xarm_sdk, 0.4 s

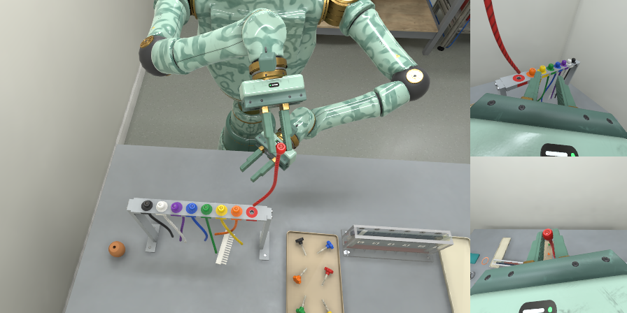R 604 55 624, 83 21 -51, 25 -97 1, 18. L 531 5 374, 71 -69 -14, -69 -72 0, 30. Base. Camera 919 -1 1109, -51 -4 -86, -8 100 0
right.set_servo_cartesian([603.7, 54.8, 623.7, 178.9, -59.1, 15.5])
right.set_gripper_position(142)
left.set_servo_cartesian([530.8, 4.9, 374.5, -178.6, -81.8, -45.4])
left.set_gripper_position(235)
base.move(0.0, 0.0, 0.0)

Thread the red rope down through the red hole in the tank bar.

right.set_servo_cartesian([606.7, 53.5, 623.6, 178.9, -59.0, 15.5])
right.set_gripper_position(3)
